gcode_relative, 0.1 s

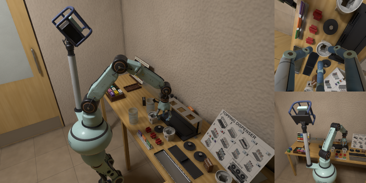R 449 -256 197, -5 0 -100, 99 -14 -5, 48, tips 0 -32 147, 28 16 146, -27 16 146. Base. Camera -208 -1181 1130, 37 76 -53, 88 -47 -5

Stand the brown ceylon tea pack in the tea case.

M100 (base) 13.6 -16.8 0.0
